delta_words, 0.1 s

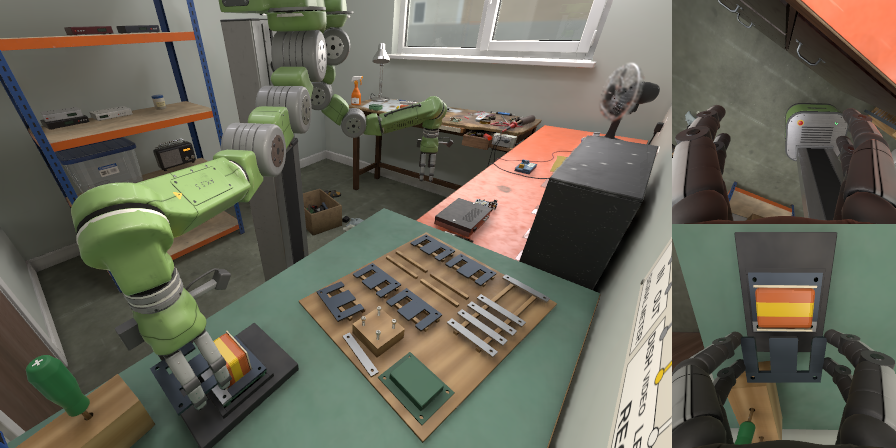R -226 423 280, 0 100 2, 74 1 -67, 91, tips 18 -54 147, 18 53 147, -18 53 147, -18 -54 147. L 364 532 1238, 0 100 0, -21 0 -98, 126, tips 18 74 147, 18 -74 147, -18 -74 147, -18 74 147. Base. Camera 1378, -2 54 84, 100 3 0

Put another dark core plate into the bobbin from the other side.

R left 3 down 34 near 5 tipnear 1 cw 1 close 15t500508501i500486501m500490501r500514501 L right 1 away 1 B500500500
